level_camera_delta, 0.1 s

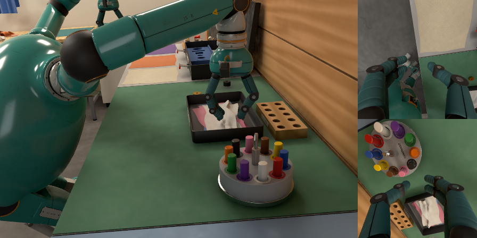R 96 289 677, -2 100 -1, -97 -2 26, 29, tips 0 -24 146, 12 22 147, -12 22 147. L -303 201 1451, 0 100 1, 99 0 -17, 42, tips 0 30 146, 12 -29 147, -12 -29 146. Base. Camera 433, -3 40 92, 100 7 0

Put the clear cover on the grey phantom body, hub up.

R505504549501507500517t500492500i500509500m500509500 L500500500500500500501t500500500i500500500 B500500500
